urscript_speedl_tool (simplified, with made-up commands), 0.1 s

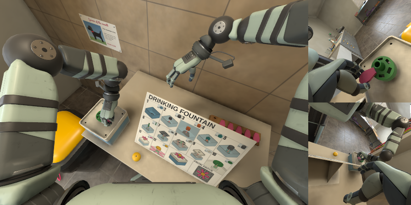R 102 383 341, 0 100 1, -96 0 -28, 69, tips 12 -1 104, 20 80 105, 6 80 105, -8 34 55. L -201 558 264, 2 100 -6, 28 5 96, 24, tips 12 -20 104, 20 -57 105, 6 -55 105, -9 -36 47. Base. Head 0 57. Camera 700, 0 84 54, 100 0 0

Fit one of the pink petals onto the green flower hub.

right: speedl(in_tool([0.000, 0.000, 0.000, 0.00, 0.00, 0.00]), a=5)
right: rq_move(38)
right: set_thumb([0.000, 0.000, 0.000])
right: set_index([0.000, 0.000, 0.000])
right: set_middle([0.000, 0.000, 0.000])
right: set_ring([0.000, 0.000, 0.000])
left: speedl(in_tool([0.004, 0.008, 0.010, -0.04, 0.15, 0.00]), a=5)
left: rq_move(227)
left: set_thumb([0.000, 0.000, 0.000])
left: set_index([0.000, 0.000, 0.000])
left: set_middle([0.000, 0.000, 0.000])
left: set_ring([0.000, 0.000, 0.000])
set_base([0.000, 0.000, 0.00])
set_head([0.00, 0.00])
